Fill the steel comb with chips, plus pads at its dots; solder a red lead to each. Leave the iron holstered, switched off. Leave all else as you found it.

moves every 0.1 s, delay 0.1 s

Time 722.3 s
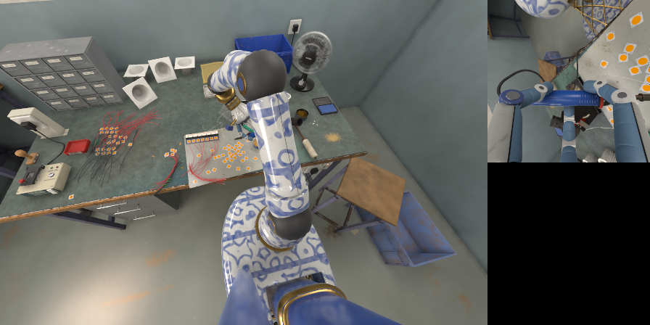C561 R517639360560572464473560575043t500464647i532516647m486509648e509549321

R540501465499523499500
R539503465499524499500
R537510467499523500500
R533517470500521500500
R525522478500515500500
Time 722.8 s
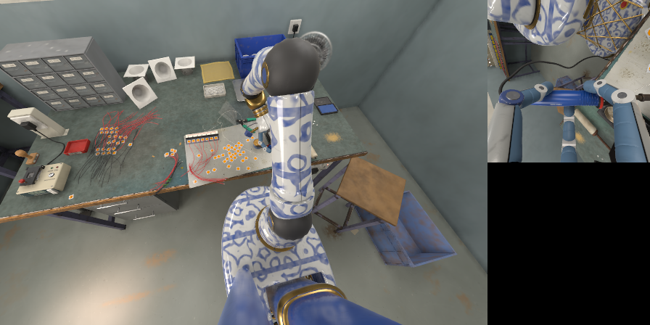C561 R536641341542571443504561579043t500464647i532516647m486509648e520543317

R515522486500509500500
R507514494500504500500
R502505498
R500500500
hold
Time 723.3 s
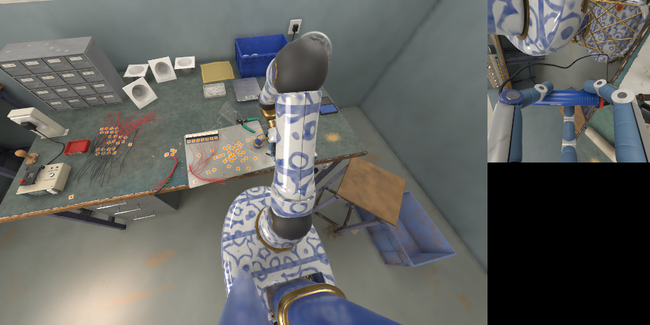C561 R543649334533571437517561578043t500464647i532516647m486509648e524544319

hold
hold
R500502500
R501505501
R501505501
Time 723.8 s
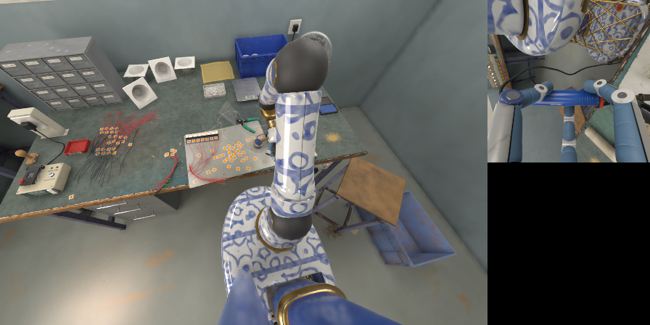C561 R543649335533571438516561578043t500464647i532516647m486509648e524545319

R500504500
hold
hold
hold
hold
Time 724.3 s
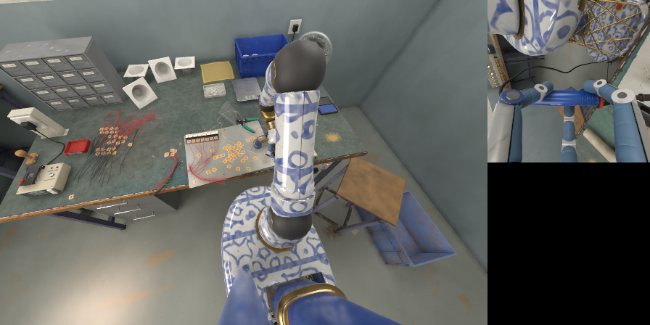C561 R543651335533571438516561578043t500464647i532516647m486509648e524545320

hold
hold
hold
hold
hold
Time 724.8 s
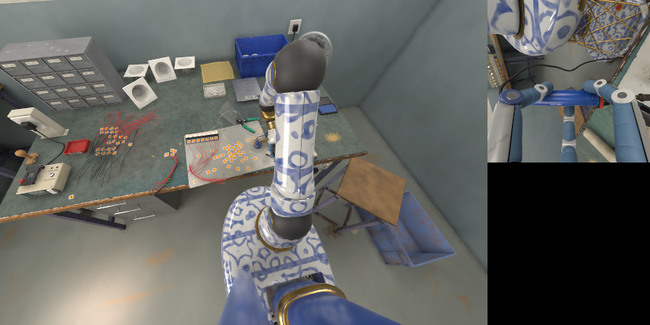C561 R543651335533571438516561578043t500464647i532516647m486509648e524545320

hold
hold
hold
hold
hold
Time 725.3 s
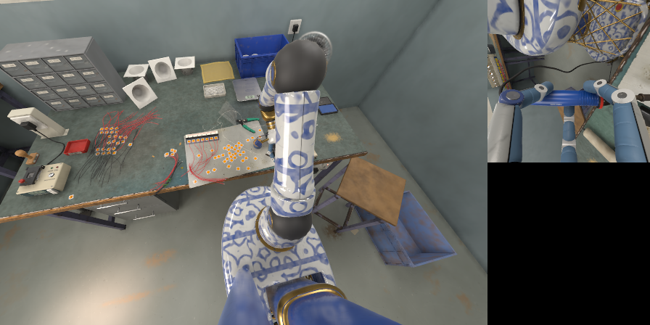C561 R543651335533571438516561578043t500464647i532516647m486509648e524545320

hold
hold
hold
hold
hold
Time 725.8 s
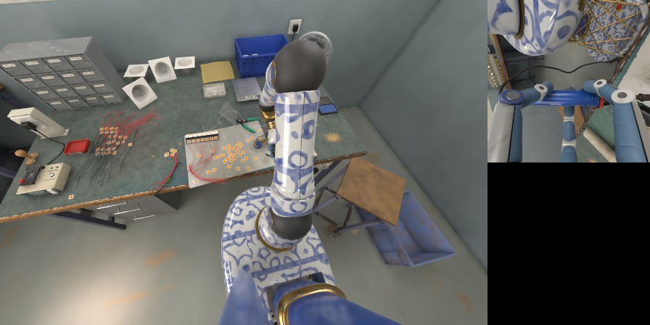C561 R543651335533571438516561578043t500464647i532516647m486509648e524545320

hold
hold
hold
hold
hold
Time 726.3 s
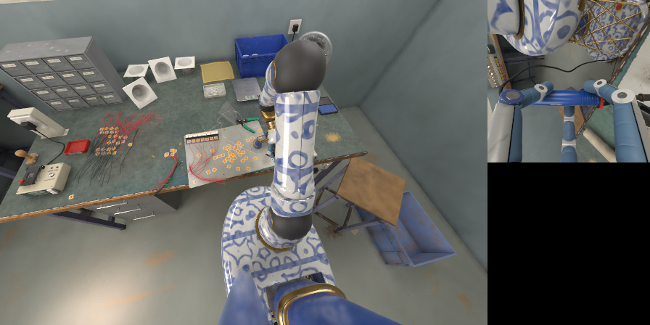C561 R543651335533571438516561578043t500464647i532516647m486509648e524545320

hold
hold
hold
hold
hold
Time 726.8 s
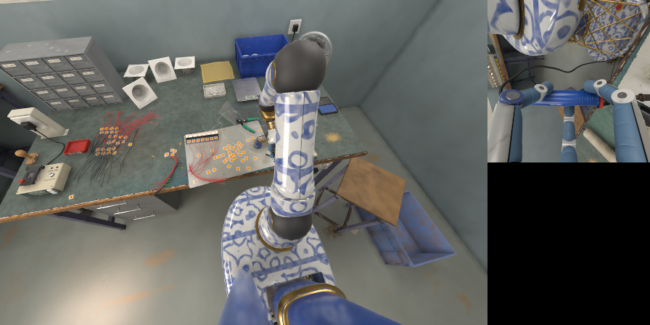C561 R543651335533571438516561578043t500464647i532516647m486509648e524545320

hold
hold
hold
hold
hold
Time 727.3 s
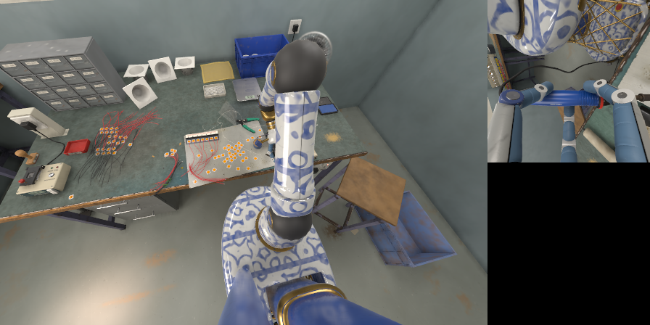C561 R543651335533571438516561578043t500464647i532516647m486509648e524545320

hold
hold
hold
hold
hold
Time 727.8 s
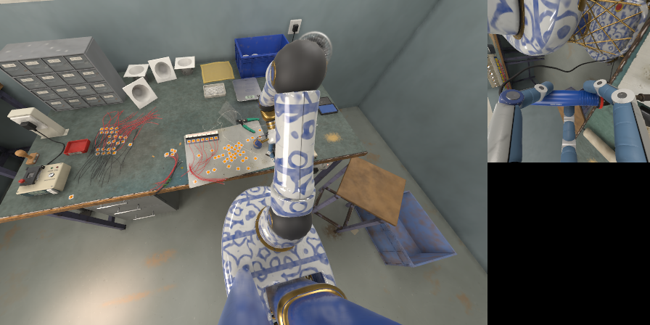C561 R543651335533571438516561578043t500464647i532516647m486509648e524545320

hold
hold
hold
hold
hold
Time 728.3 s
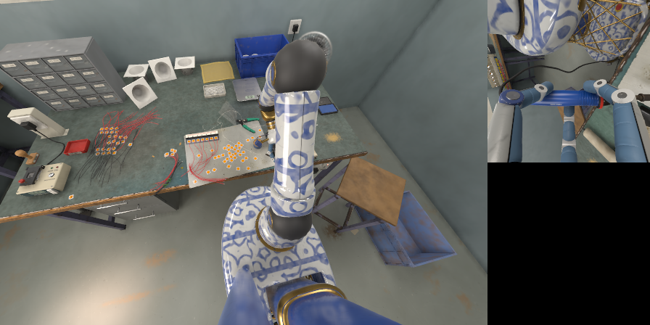C561 R543651335533571438516561578043t500464647i532516647m486509648e524545320

hold
hold
hold
R500500500
R500501500
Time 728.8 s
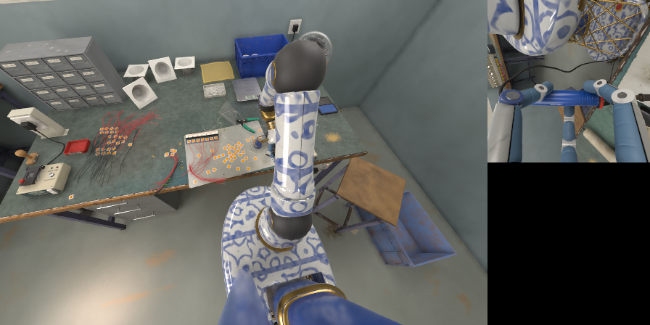C561 R543651335533571438516561578043t500464647i532516647m486509648e524545320

hold
hold
hold
hold
hold
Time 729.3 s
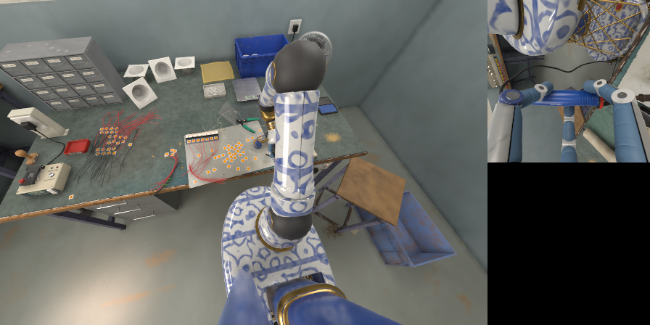C561 R543652335533571438516561578043t500464647i532516647m486509648e524546321

hold
hold
hold
hold
hold
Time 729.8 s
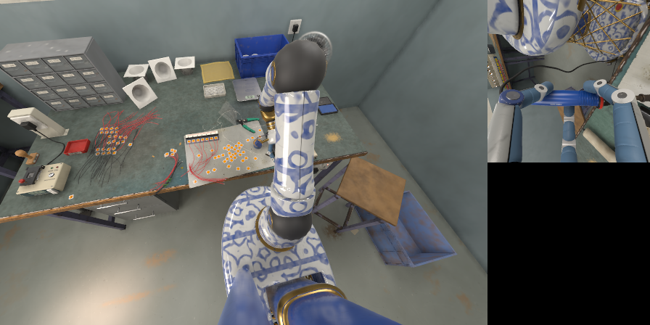C561 R543652335533571438516561578043t500464647i532516647m486509648e524546321

hold
R500491500
R499482501
R494476508
R488477517
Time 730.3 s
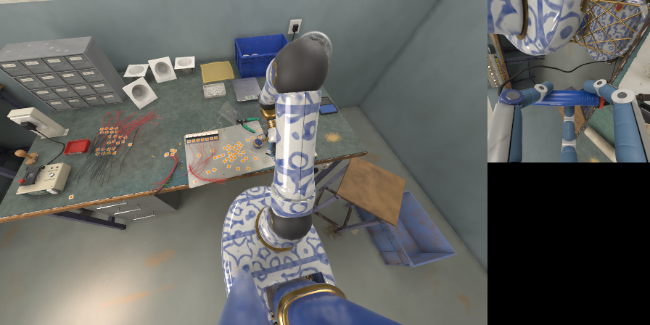C561 R543649335533571438516561578043t500464647i532516647m486509648e524544318

R483484525
R481493527
R482502524
R486507518
R493509509
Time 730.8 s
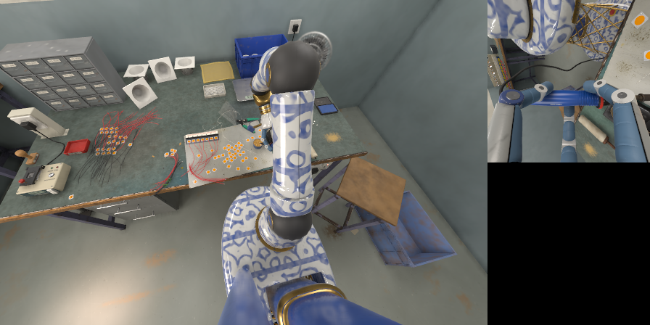C561 R535642346533571438516561578043t500464647i532516647m486509648e521547322

R498509503
hold
hold
hold
hold
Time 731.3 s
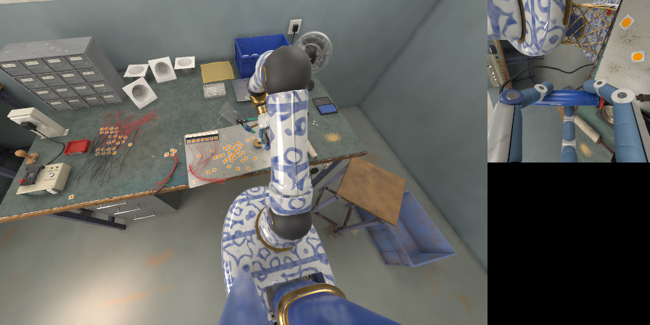C561 R533645349533571438516561578043t500464647i532516647m486509648e520550325

hold
hold
hold
R500500500
hold
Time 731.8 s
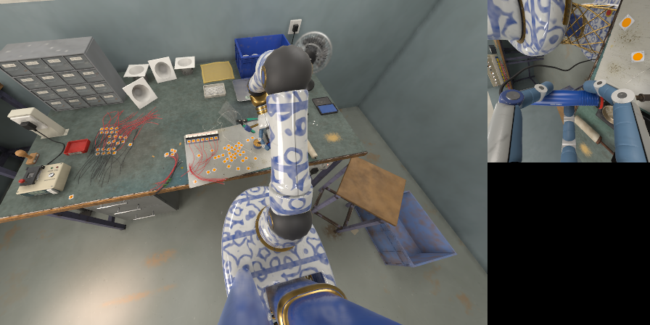C561 R533645349533571438516561578043t500464647i532516647m486509648e520550325

hold
hold
hold
hold
hold
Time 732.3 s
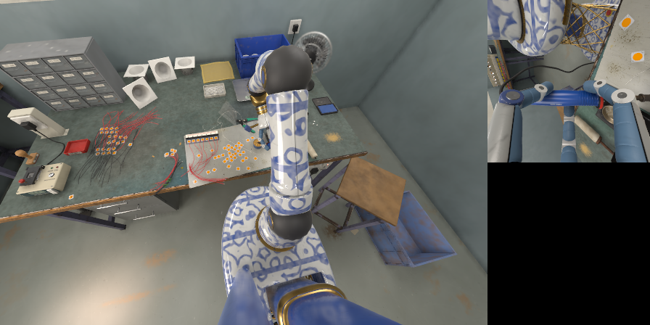C561 R533645349533571438516561578043t500464647i532516647m486509648e520550325

hold
hold
hold
hold
hold
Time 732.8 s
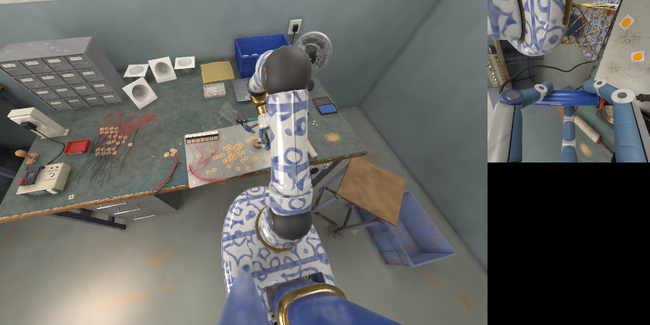C561 R533645349533571438516561578043t500464647i532516647m486509648e520550325

hold
R498489503499497500500
R493479508499492500500
R480482519500481500500
R467491530500471500500
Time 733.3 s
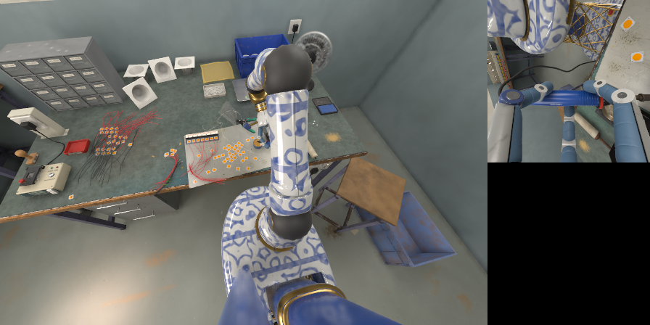C561 R532641350536571439512561578043t500464647i532516647m486509648e519549324

R459497536500468500500
R457500535500469500500
R458505534501471500500
R458510533501474500500
R459516531500476501500
